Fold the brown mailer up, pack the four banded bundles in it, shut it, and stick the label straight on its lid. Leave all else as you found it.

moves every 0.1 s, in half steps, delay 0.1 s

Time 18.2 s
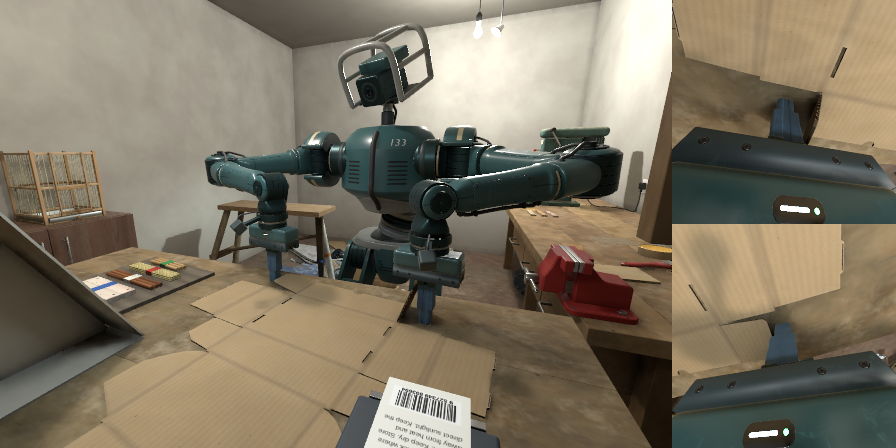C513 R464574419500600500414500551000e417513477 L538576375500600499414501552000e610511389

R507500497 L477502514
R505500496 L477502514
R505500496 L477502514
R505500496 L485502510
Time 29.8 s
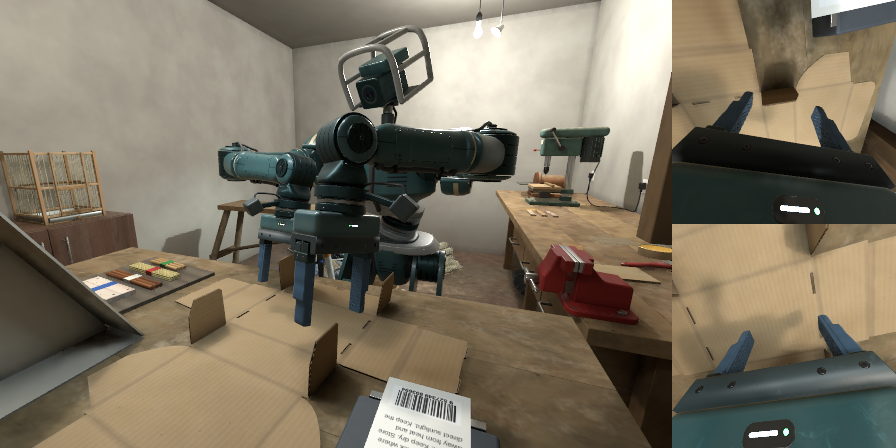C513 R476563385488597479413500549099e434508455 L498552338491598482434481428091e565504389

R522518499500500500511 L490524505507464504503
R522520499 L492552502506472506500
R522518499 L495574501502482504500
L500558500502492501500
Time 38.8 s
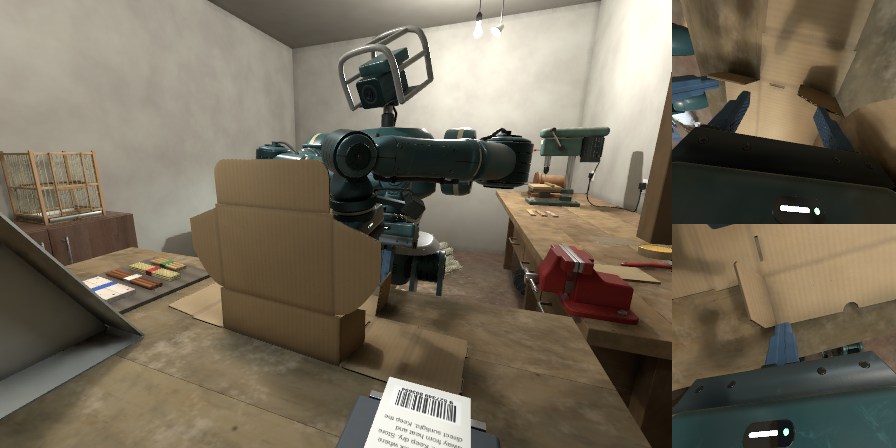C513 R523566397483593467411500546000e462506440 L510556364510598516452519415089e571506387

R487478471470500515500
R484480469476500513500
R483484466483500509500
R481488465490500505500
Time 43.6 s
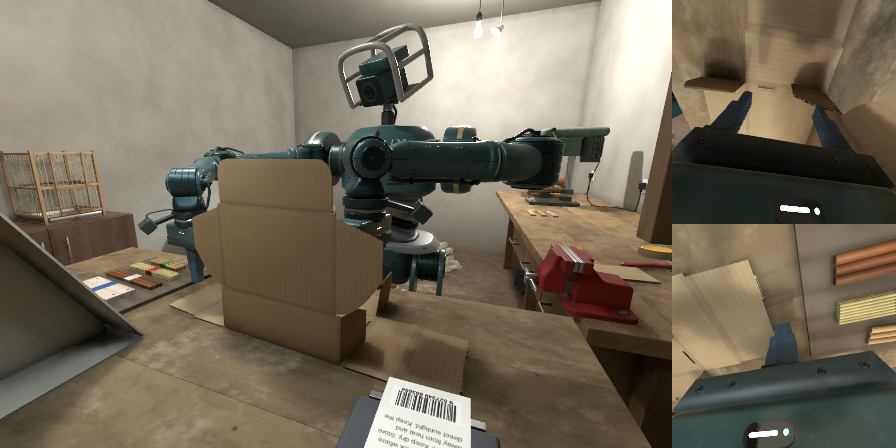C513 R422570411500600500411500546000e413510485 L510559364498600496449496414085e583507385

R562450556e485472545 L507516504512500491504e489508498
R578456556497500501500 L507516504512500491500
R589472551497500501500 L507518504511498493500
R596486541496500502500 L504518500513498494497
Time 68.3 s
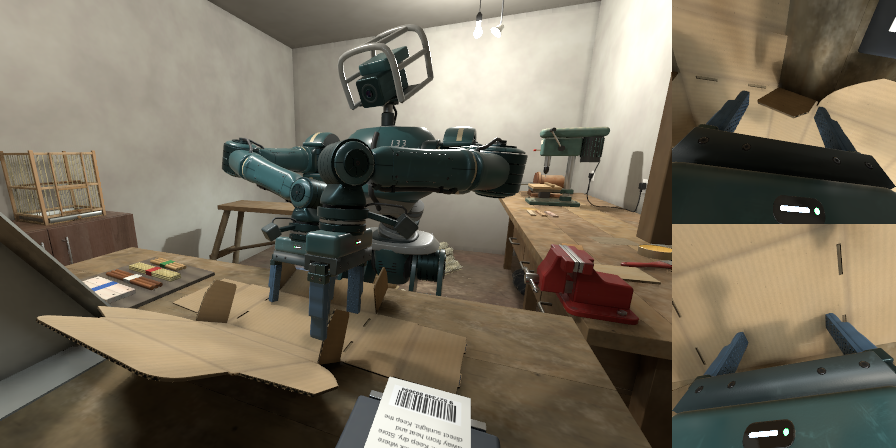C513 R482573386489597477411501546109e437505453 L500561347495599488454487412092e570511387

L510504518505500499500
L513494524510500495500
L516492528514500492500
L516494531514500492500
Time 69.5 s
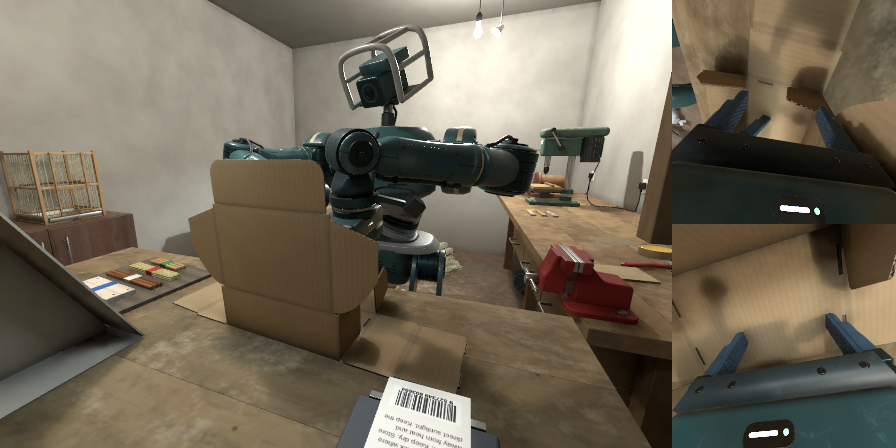C513 R482573386489597477411501546109e437505453 L509555364508599515455517413097e572509387

R502510501 L510512518524500487497
R500492500503500499474
R497472501
R498454499500500500480
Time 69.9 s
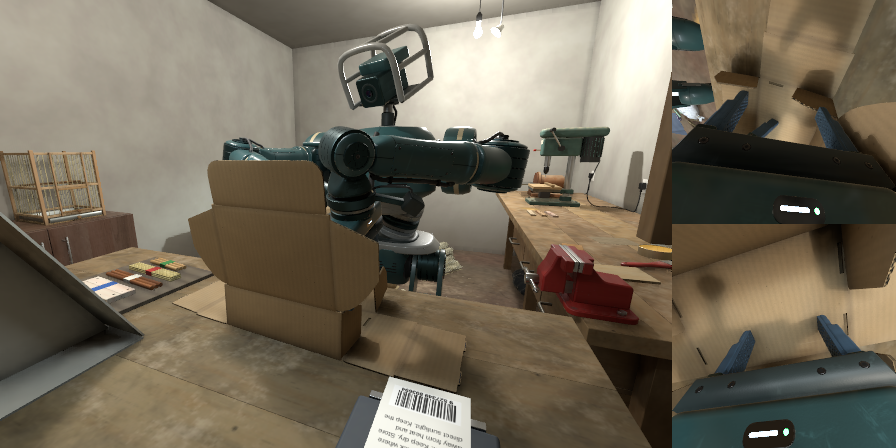C513 R482572387489597478411501546083e438505453 L510554365511597521455524414094e570508387

R501452498 L507518509
R503456499502500501480
R514462508
R529468517501500498481
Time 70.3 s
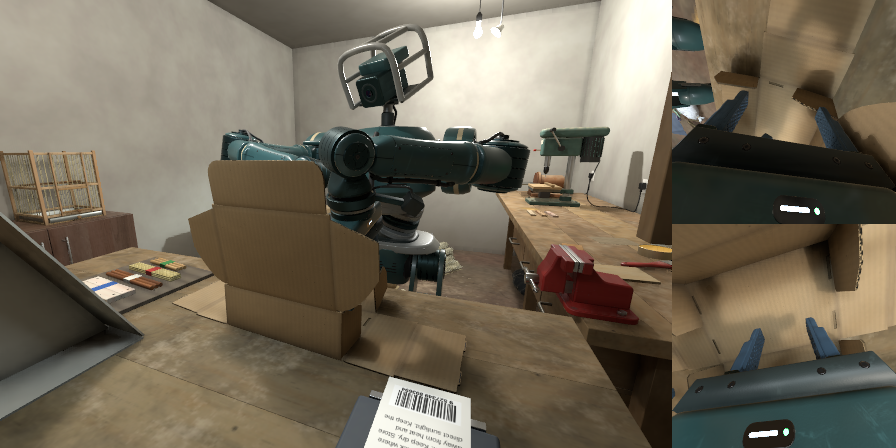C513 R483562387489597479411500546054e437499453 L510555365511597521455524414094e570508387

R550480533
R568488543503500499481
R578494549503500499500
R578496549504500498481
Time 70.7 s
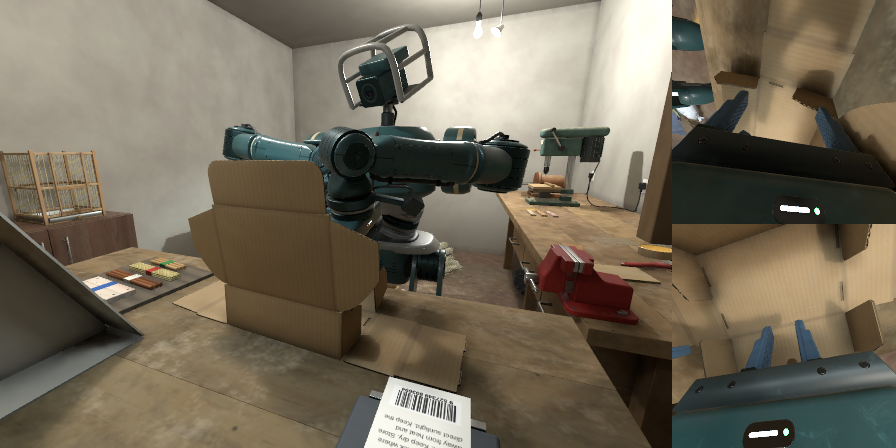C513 R495558396490597480411500546026e441496451 L510555365511597521455524414094e570508387

R583498548504500498500
R589500542504500498489
R597508533505500499500
R598520519507500497495
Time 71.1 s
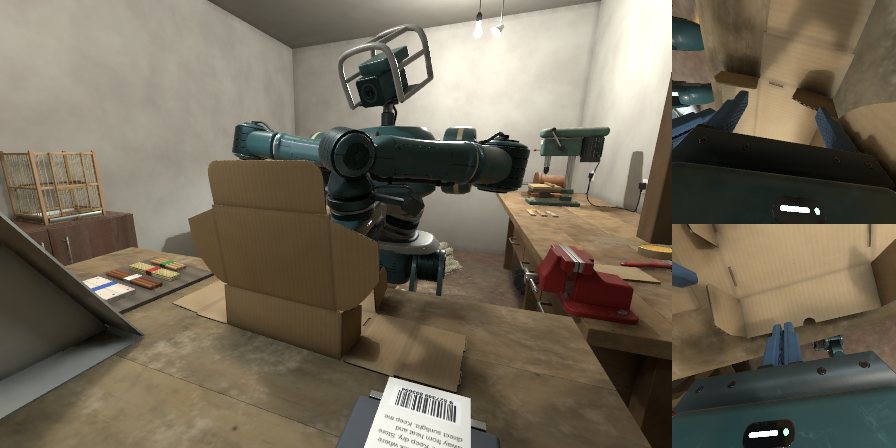C513 R513559405491598482411500546002e450495446 L510555365511597521455524414094e570508387

R579548496501500498500
R548568478
R522554478497500501500
hold
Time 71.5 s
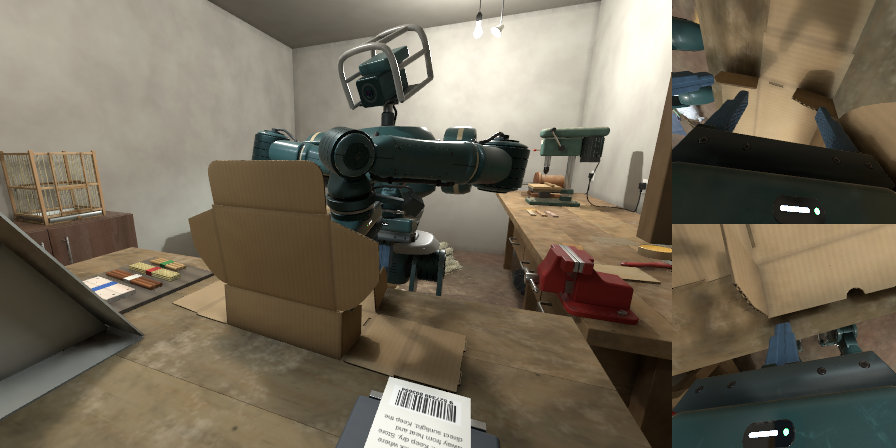C513 R525569403491598483411500547000e462502441 L510555365511597521455524414094e570508387

hold
hold
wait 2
R499502497
hold
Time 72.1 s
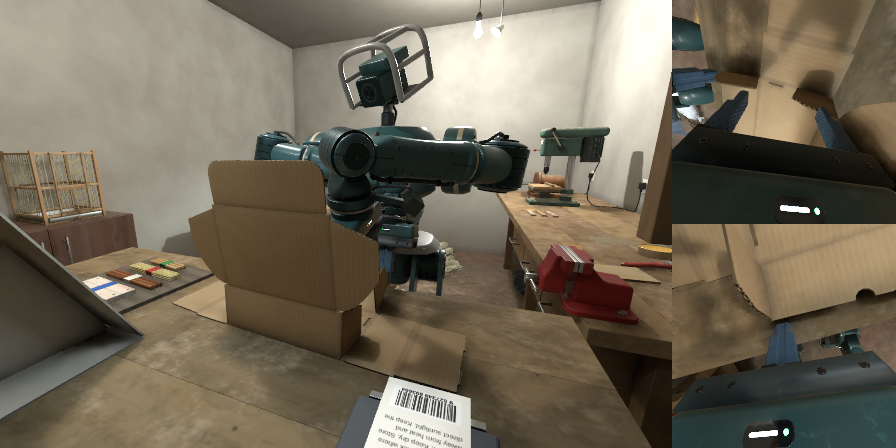C513 R525569403491598482411500546000e462502441 L510555365511597521455524414094e570508387

R499502497
hold
hold
R492504493499498502500
R485504486493498503500
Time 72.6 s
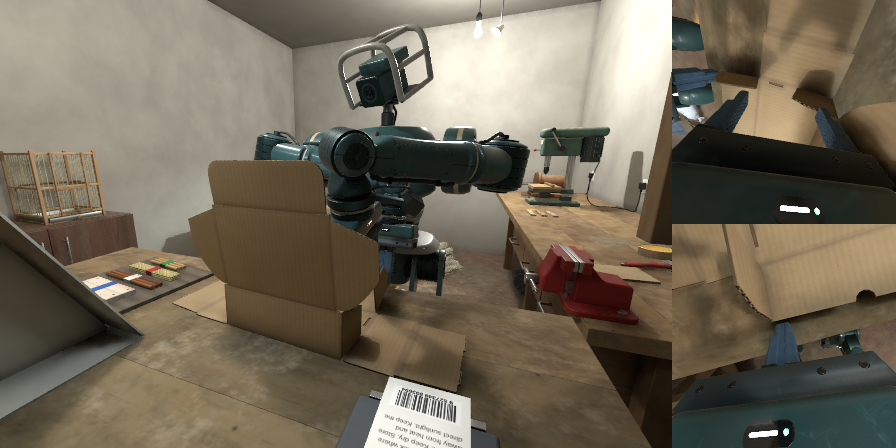C513 R525569402491598482411500546000e461502441 L510555365511597521455524414094e570508387

R484492481483498509500
R487476478474498512500
R488472474469500516500
R487474471467500515500
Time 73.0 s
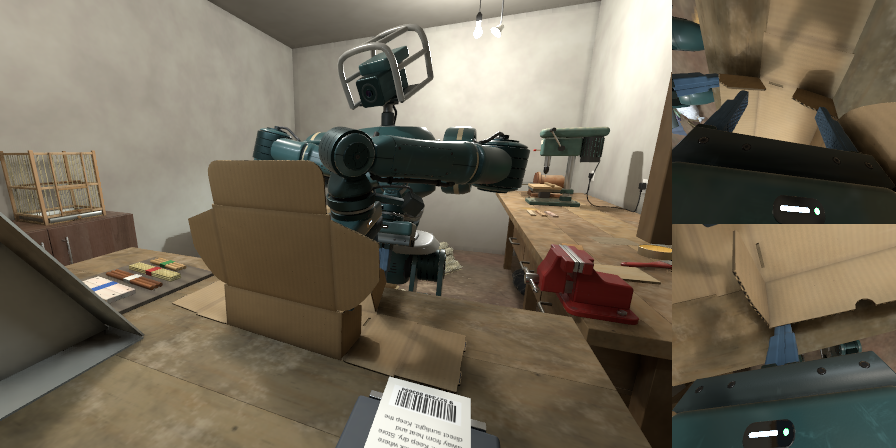C513 R522566398483593467411500545000e462497441 L510555365511597521455524414094e570508387

R485476470470500515500
R485478467476500513500
R483484466482502510500
R484488465490500505500
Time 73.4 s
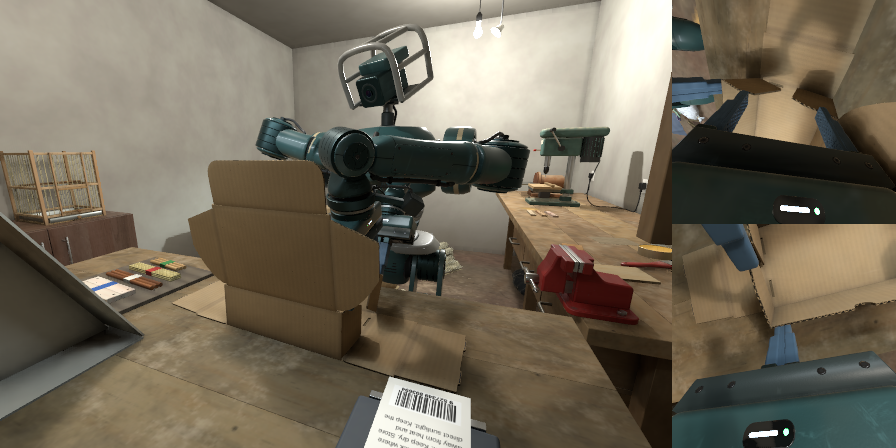C513 R519562393475583451411500545000e464493441 L510555365511597521455524414094e570508387

R480492463495500501500
R479496464 L505518508509500496496
R487500476 L506524506500500500500
L506528506491500504494
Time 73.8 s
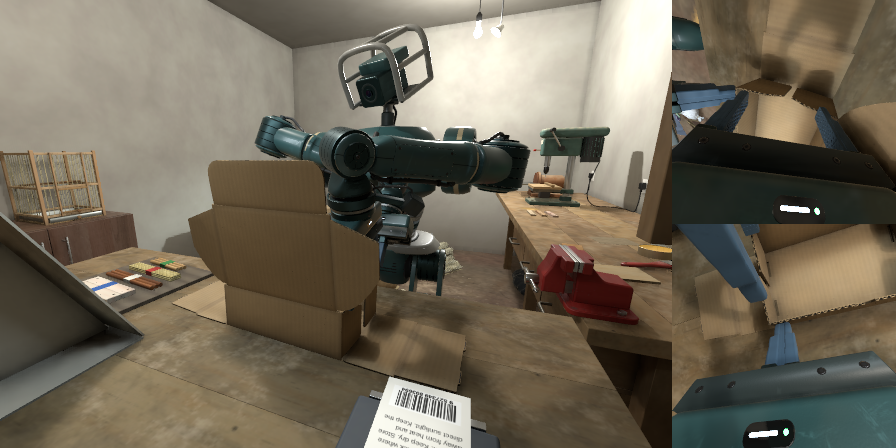C513 R516560386475582449411501545000e463492441 L510555365510598519455522413090e571508387

L506532506487500506500
L506532506486500508496
L504532505484500507500
L504532505487500506500
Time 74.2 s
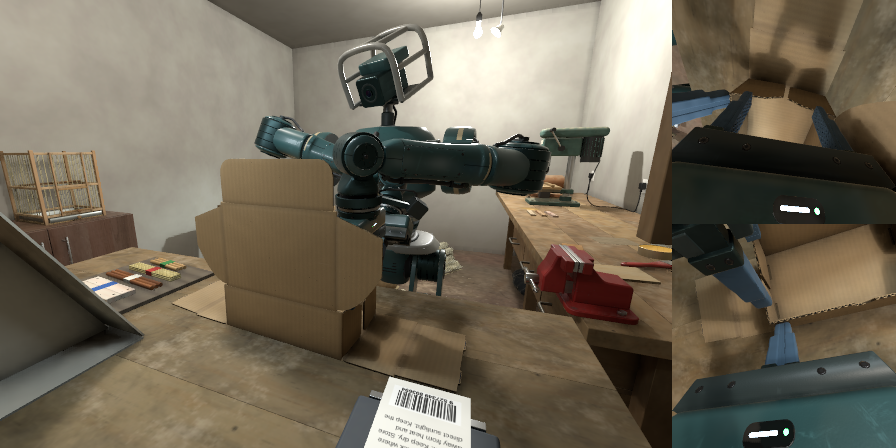C513 R516560386475582449411501545000e463492441 L509557365501600502454503411085e580509386

L504528505495500501500
R498500503 L504526505501500498500
R497488536509500496500
R492476572516500493500
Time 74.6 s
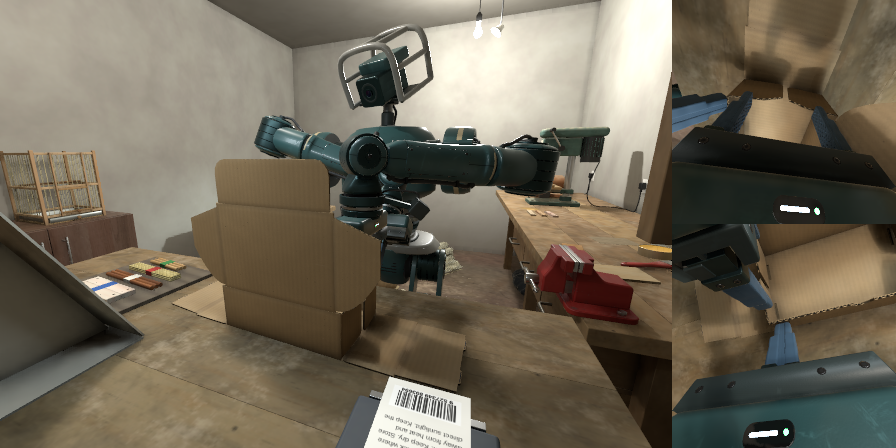C513 R516559389475583450411500545000e462492442 L510558365500600500455500411084e581509386

R465476582520500491500
R435486570517500491500
R416494559517500491500
R408498552516500493500
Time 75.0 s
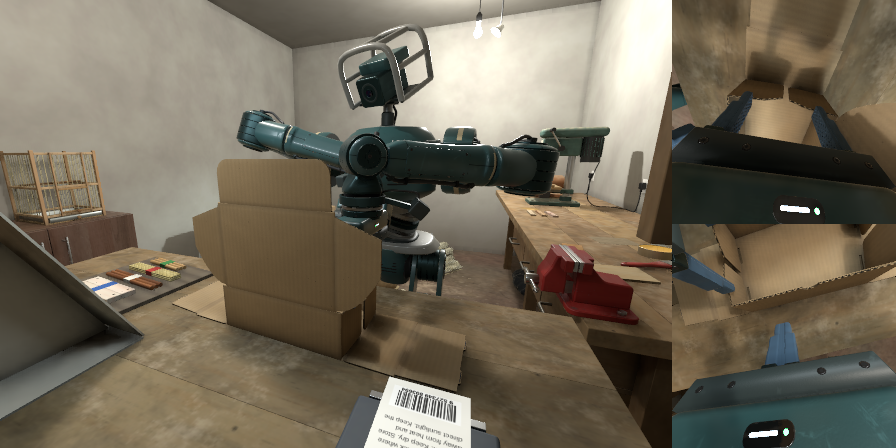C513 R504555404481590460411501545000e446488450 L510558366500600500455500411084e581509386

R405500550516500493500e407492570
R405500550516500493500
R405500550516500493500
R405500550516502493500
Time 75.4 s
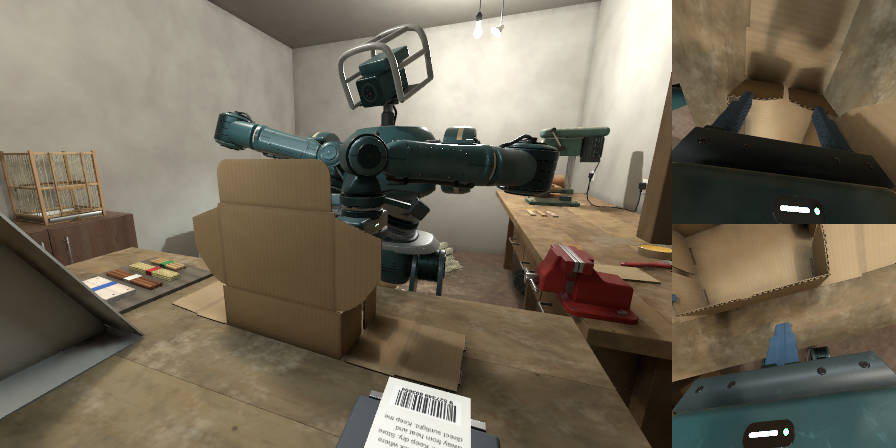C513 R485555415485594469411501545000e427488466 L510558366500600500455500411084e581509386

R406500548516502493500
R405502546516500493500
R402504535516500493500
R399508521517500494500
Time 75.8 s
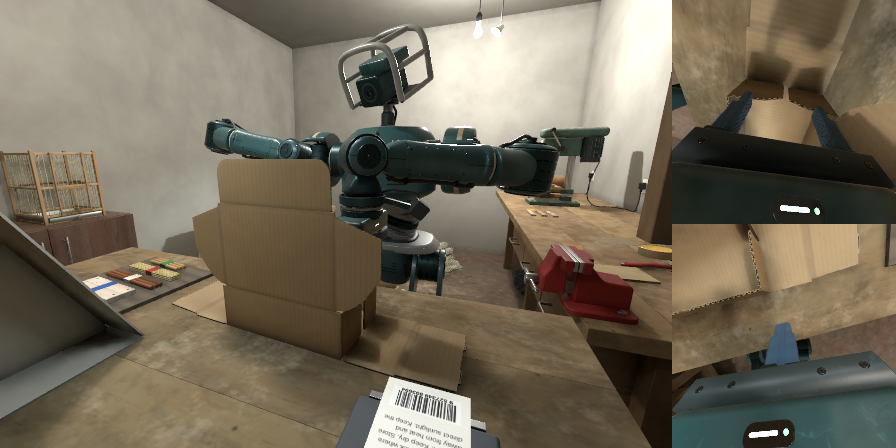C513 R465555424491597479411501545000e415491485 L510558366500600500455500411084e581509386

R397512501519500492500
R399516486519500492500
R401518475519500492500e493508515
R403520472516500493500
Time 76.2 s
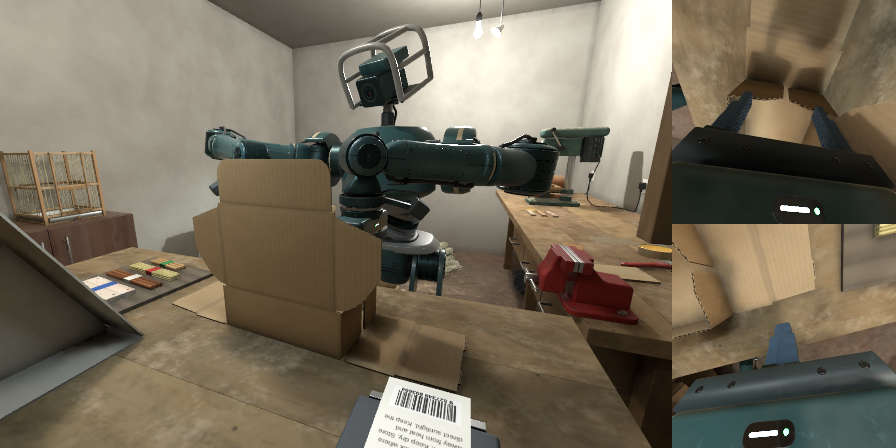C513 R444557422497600492411501545000e411495493 L510558366500600500455500411084e581509386

R405526468513500494500
R409538464512500496500
R422552458508500498500
R437560457
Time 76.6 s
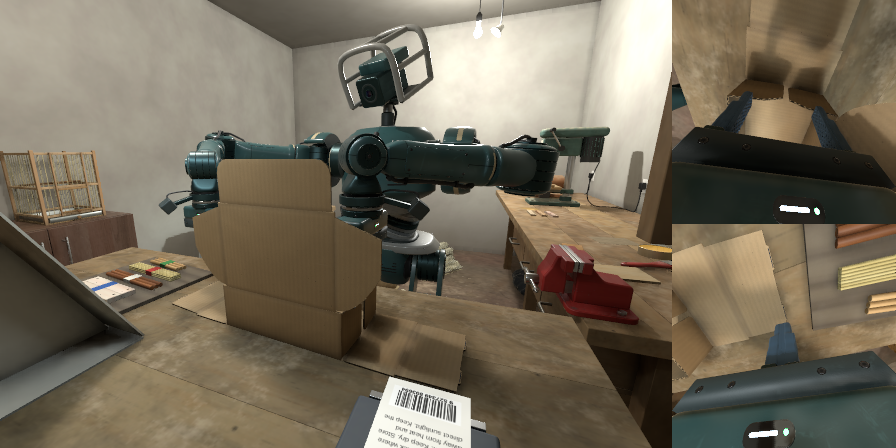C513 R426564415501600500411501545000e412499488 L510558366500600500455500411084e581509386

R462544470
hold
hold
hold
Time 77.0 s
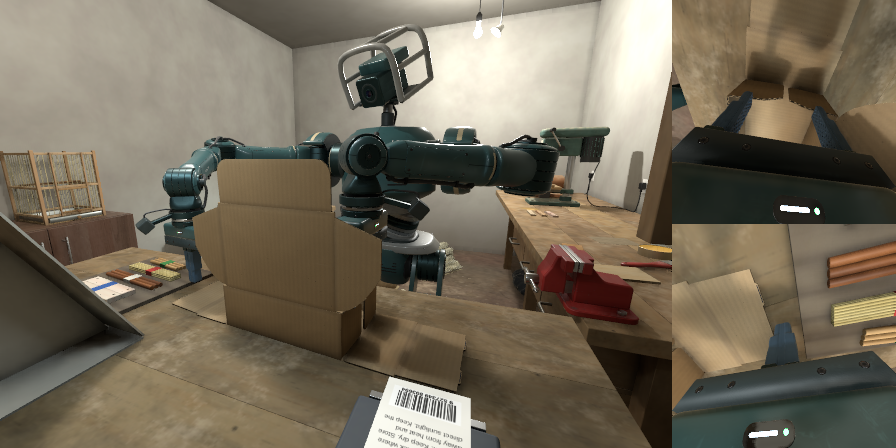C513 R421570411501600500411501545000e413502485 L510558366500600500455500411084e581509386

hold
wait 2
R502502497
hold
hold
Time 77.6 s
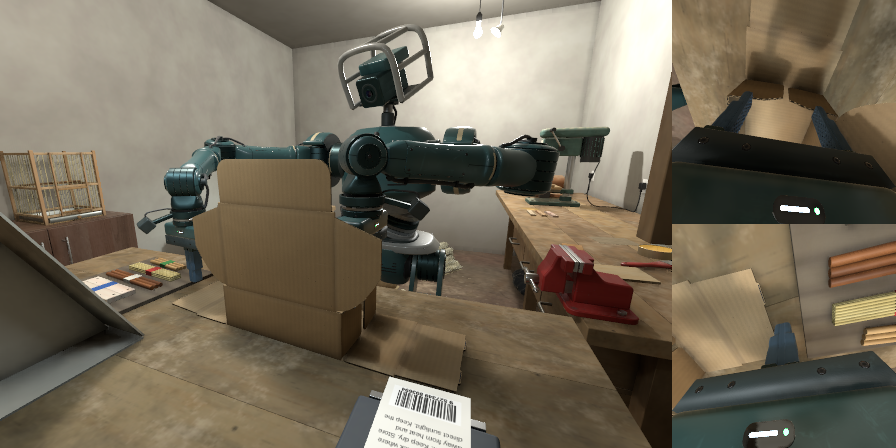C513 R421570411500600500411500545000e413502485 L510558366500600500455500411084e581509386

hold
R496512495
R495524492
R495530490
R497526489
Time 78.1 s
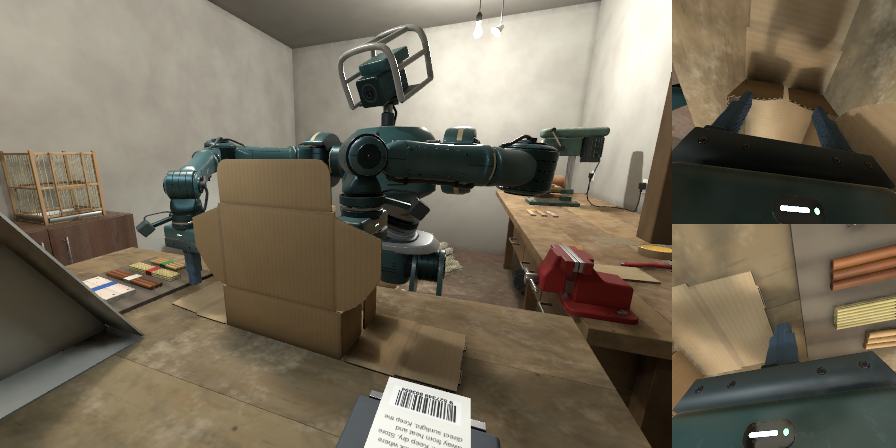C513 R421573410500600500411500545000e413504484 L510558366500600500455500411084e581509386

R503516490500498500500
R511506490
R514506488
R517506487
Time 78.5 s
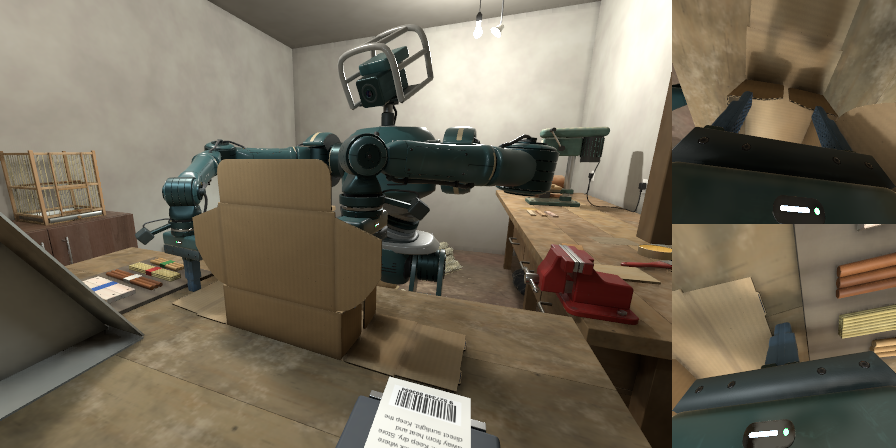C513 R421575409500600500411500545000e414504482 L510558366500600500455500411084e581509386

R515506490
R514506492
R511502493
R511498493
